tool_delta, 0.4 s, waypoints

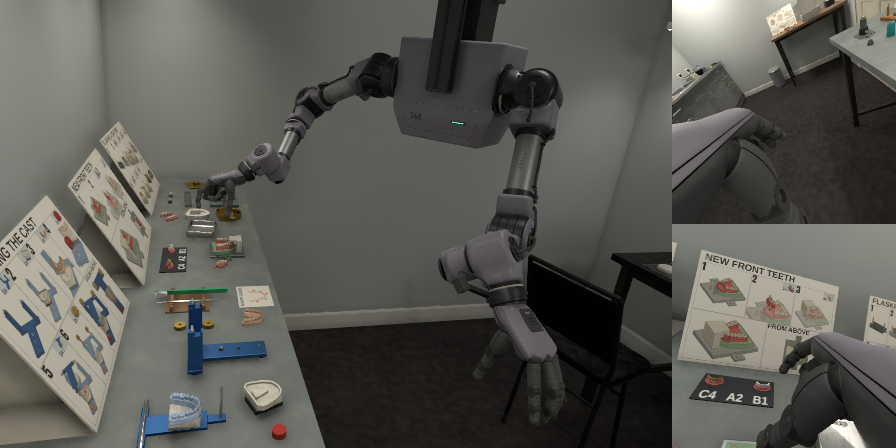R -325 463 1371, -19 90 -39, -98 -19 4, 46, tips 15 4 126, 24 87 124, 5 44 74, -11 40 67, -27 37 60. L 317 475 629, -12 99 -12, -53 4 85, 96, tips 15 12 123, 26 -105 124, 5 -106 125, -16 -106 122, -40 -102 103. Base. Camera 596, 3 33 94, 100 -9 0

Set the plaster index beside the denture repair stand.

R480475519512499499487t500510485i500491486m500500500r500500500l500500500 L499499500500500500500 B500500500
